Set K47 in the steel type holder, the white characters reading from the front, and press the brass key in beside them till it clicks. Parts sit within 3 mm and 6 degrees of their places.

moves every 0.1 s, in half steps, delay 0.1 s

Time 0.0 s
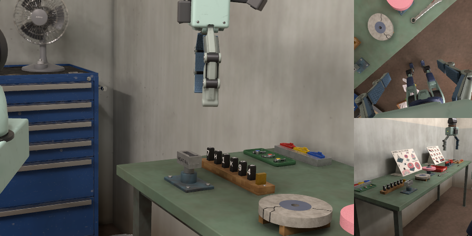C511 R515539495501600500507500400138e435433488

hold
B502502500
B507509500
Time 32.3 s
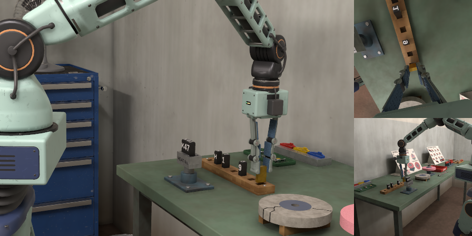C511 R555590591500600500588500547023e505477531

R458422505
R435432507
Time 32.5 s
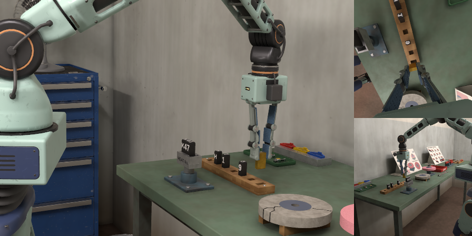C511 R553582590500600500588500547023e502472530

R419444508
R411458509e457448489
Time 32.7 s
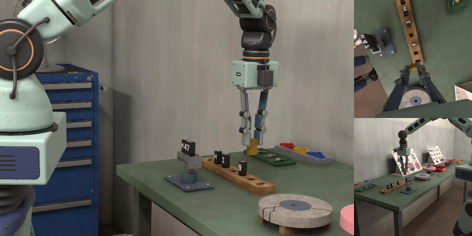C511 R546574591501600500588499547023e497465529

R407468511
R407480511
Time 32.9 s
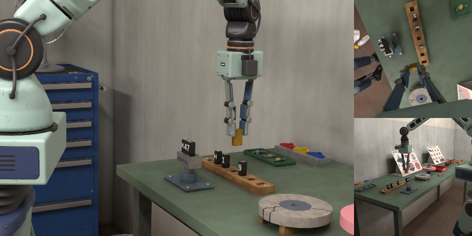C511 R537569592501600500588499547023e492458527

R411490511500498502500
R425504510
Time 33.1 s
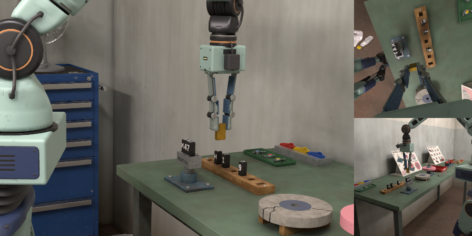C511 R526567593501600500588499547023e487454527

R445518510
R469536508
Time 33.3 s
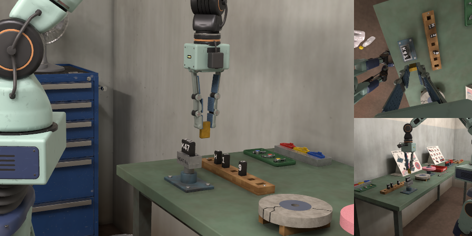C511 R518567594501600500588499548023e483451527

R487546507
R498540504
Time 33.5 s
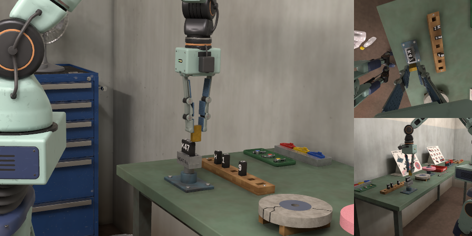C511 R514570595501600500588500548023e483451529

R498524504
R498512502
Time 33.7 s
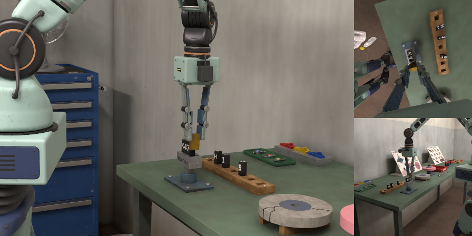C511 R513575596500600500588500548023e485453531

hold
hold
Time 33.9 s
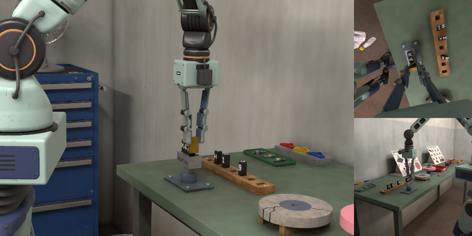C511 R513577596500600500588500548023e486454531

hold
hold
hold
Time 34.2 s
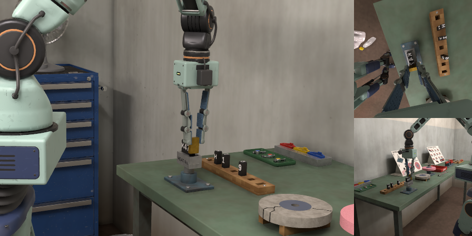C511 R513577596500600500588500548023e486454531

hold
R500502500
R500504502
R500508502
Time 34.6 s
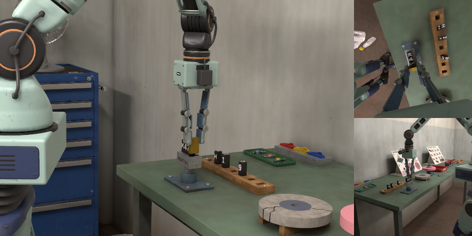C511 R513577596500600500588500548023e486454531

R500510502
R500510502
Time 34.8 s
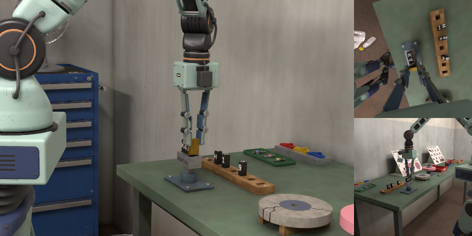C511 R513578596500600500588500548023e486454532

R500510502
R500508500
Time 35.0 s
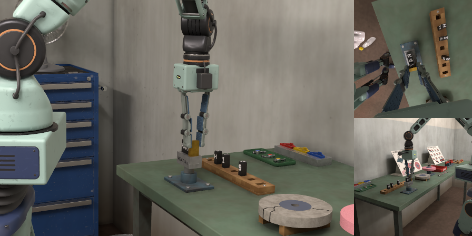C511 R513579596500600500588500548023e487455532

R500508500
R500510500
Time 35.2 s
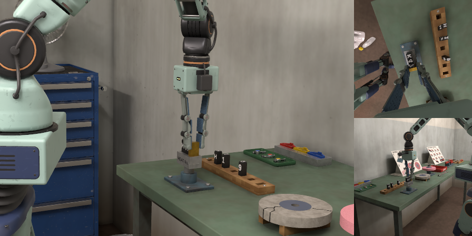C511 R513580596500600500588500548023e487455533

R500510500
R500508500
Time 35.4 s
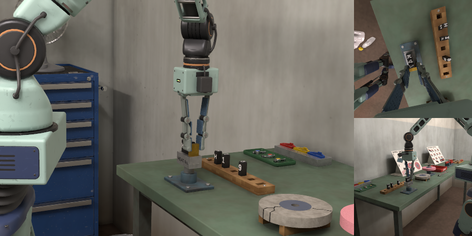C511 R513581596500600500588500548023e488456533

R500508500
R500510500
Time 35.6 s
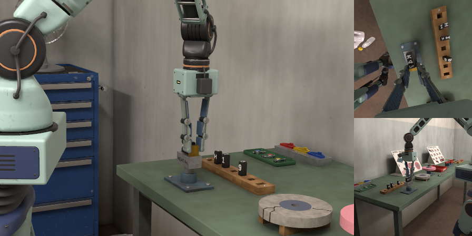C511 R513582596500600500588500548023e488456533

R500510500
R500512500
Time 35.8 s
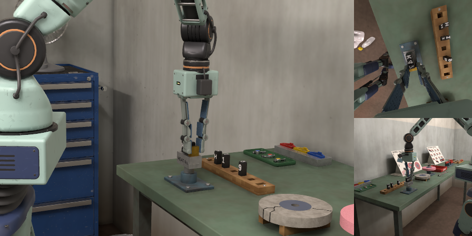C511 R513583596500600500588500548023e488456534

R500516500
R500518500
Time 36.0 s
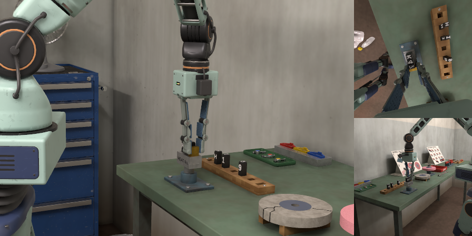C511 R513583596500600500588500548023e488457534

hold
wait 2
R500510502
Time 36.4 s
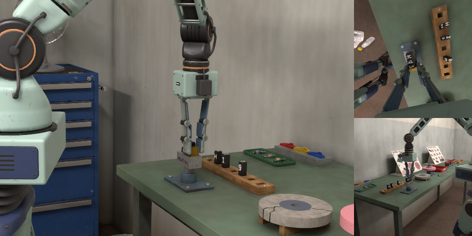C511 R513583596500600500588500548023e488457534

R500504502
R500500502
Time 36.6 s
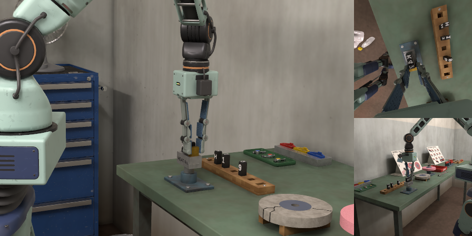C511 R513583596500600500588500548023e488457534

R500496502
hold
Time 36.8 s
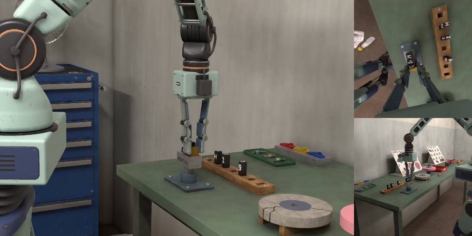C511 R513583596500600500588500548023e488456534

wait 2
R500498502
R500500502500500500518
hold
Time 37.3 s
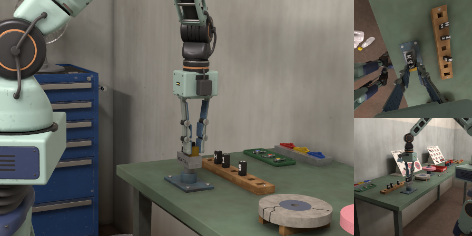C511 R513583596500600500588500548023e488456534

R500500500
hold
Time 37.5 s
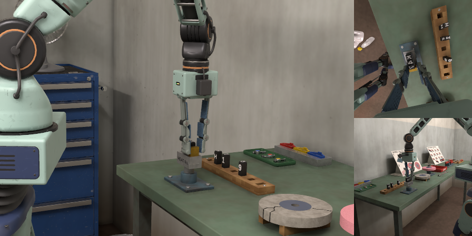C511 R513583597501600500588499548033e488456534

R500498498
R500488500
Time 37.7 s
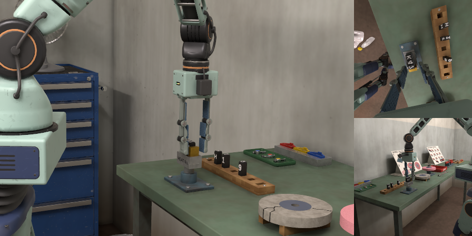C511 R513583596501600500588500548041e488456534

R500472500500500500539
R500446500
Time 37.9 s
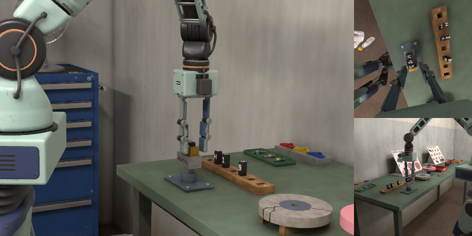C511 R513582596500600500588500548041e488456533

R498428498
R494418498
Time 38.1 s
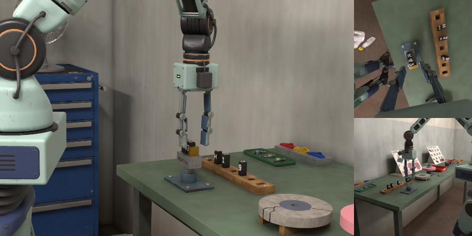C511 R513576596501600500588500548055e485453532

R492416495
R488426495
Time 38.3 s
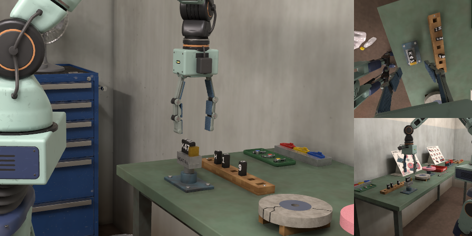C511 R513567596501600500588499548080e482450529

R486442493
R490462495
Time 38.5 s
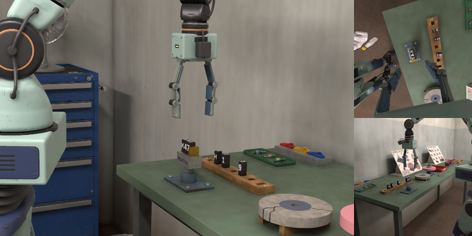C511 R511559595501600500588499548080e477446526

R494476496
R496488498
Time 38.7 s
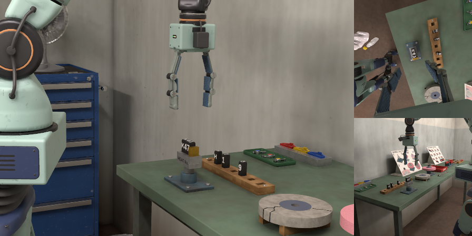C511 R510554595501600500588499548080e474444525

hold
hold
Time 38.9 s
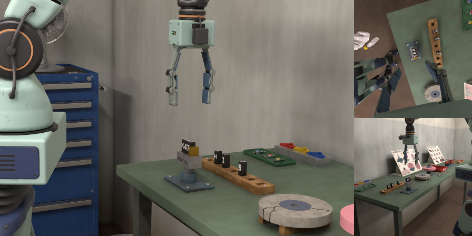C511 R510553594501600500588500548080e473443525

hold
hold
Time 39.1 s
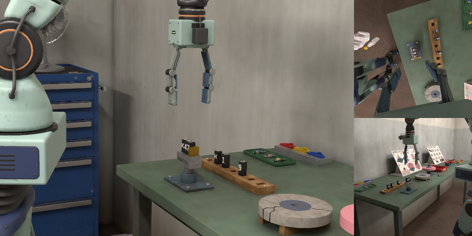C511 R510553594500600500588500548080e473443525

hold
hold
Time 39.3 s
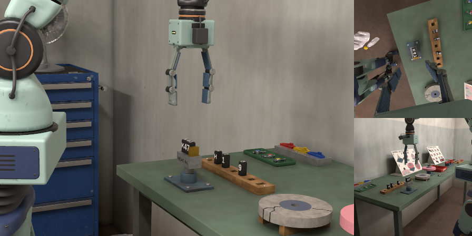C511 R510553594500600500588500548080e474443525

hold
hold
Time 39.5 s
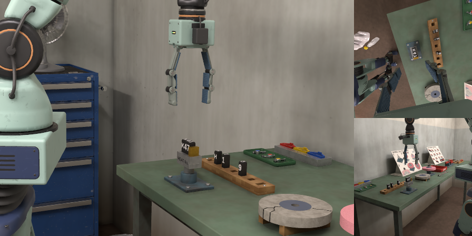C511 R510553594500600500588500548080e474443525

hold
hold
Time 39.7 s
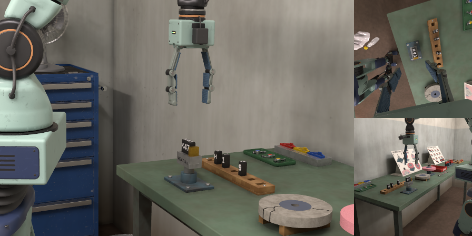C511 R510553594500600500588500548080e474443525

done
